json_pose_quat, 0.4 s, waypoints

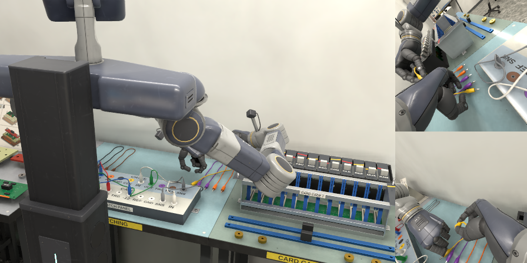R 541 -186 122, -30 80 -53, 94 34 -2, 0, tips 14 37 124, 17 56 125, 6 45 63, -10 43 56, -22 42 51. L 468 -113 43, 0 -1 -100, 2 100 -1, 5, tips 18 -32 106, 18 -62 108, 6 -44 74, -10 -40 66, -21 -39 60. Base. Camera -829 -551 787, 88 28 -39, 31 -95 1
{"right": {"position": [0.541, -0.186, 0.122], "rotation": [0.403, -0.506, -0.712, -0.273], "gripper": 0.000, "thumb": [0.014, 0.037, 0.124], "index": [0.017, 0.056, 0.125], "middle": [0.006, 0.045, 0.063], "ring": [-0.010, 0.043, 0.056], "little": [-0.022, 0.042, 0.051]}, "left": {"position": [0.468, -0.113, 0.043], "rotation": [0.001, -0.009, -1.000, 0.004], "gripper": 0.005, "thumb": [0.018, -0.032, 0.106], "index": [0.018, -0.062, 0.108], "middle": [0.006, -0.044, 0.074], "ring": [-0.010, -0.040, 0.066], "little": [-0.021, -0.039, 0.060]}, "base": [0.000, 0.000, 0.000]}

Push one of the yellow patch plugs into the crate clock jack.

{"right": {"position": [0.541, -0.185, 0.122], "thumb": [0.018, 0.065, 0.112], "index": [0.021, 0.028, 0.111], "ring": [-0.011, 0.042, 0.056], "little": [-0.021, 0.042, 0.051]}, "left": {"position": [0.454, -0.115, 0.032], "rotation": [0.006, -0.130, -0.991, 0.028], "index": [0.019, -0.062, 0.108], "middle": [0.006, -0.044, 0.073]}}
